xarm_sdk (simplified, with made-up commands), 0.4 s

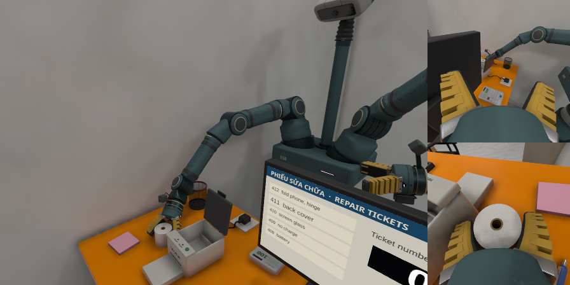R 825 -165 778, 71 40 -58, 49 -87 0, 70. L 506 299 1083, 34 -93 -15, -94 -34 -3, 87. Camera 1150 456 1356, -63 -70 -32, -75 66 1
right.set_servo_cartesian([824.6, -165.4, 778.2, -180.0, -54.6, 29.0])
right.set_gripper_position(683)
left.set_servo_cartesian([506.2, 298.5, 1083.2, -167.9, -81.2, -82.1])
left.set_gripper_position(848)

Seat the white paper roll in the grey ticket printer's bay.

right.set_servo_cartesian([824.4, -165.3, 778.5, -180.0, -54.7, 29.0])
right.set_gripper_position(294)
left.set_servo_cartesian([506.0, 298.7, 1083.2, -167.9, -81.2, -82.1])
